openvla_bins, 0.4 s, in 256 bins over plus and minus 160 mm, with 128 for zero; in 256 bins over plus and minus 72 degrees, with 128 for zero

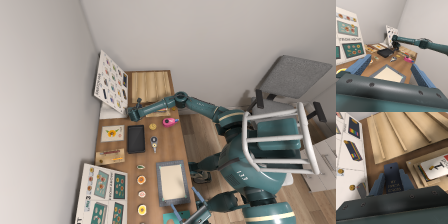R -216 -28 1173, -6 -23 97, 100 6 8, 41. L 71 391 732, -57 -67 48, 82 -49 29, 110. Base. Camera 1004, 7 -55 -83

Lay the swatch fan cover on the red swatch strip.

137 110 102 128 128 128 74 128 128 128 128 128 128 255 128 128 128
